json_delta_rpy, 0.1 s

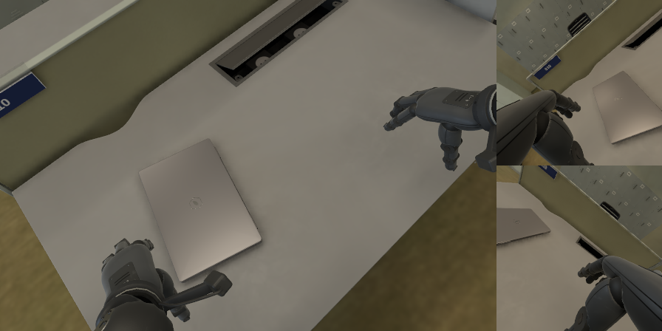R 468 -397 986, 0 0 -100, 100 0 0, 96, tips 17 -13 122, 29 106 124, 6 107 125, -18 107 121. L 561 78 1016, 0 0 -100, -100 0 0, 96, tips 17 13 122, 29 -106 123, 6 -107 125, -18 -107 121. Camera 358 -10 1549, 43 -21 -88, -63 -77 -12

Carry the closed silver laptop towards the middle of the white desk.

{"right": {"position": {"x": 0.1, "y": 0.9, "z": -0.4}}, "left": {"position": {"x": -0.1, "y": 0.6, "z": -0.3}}}
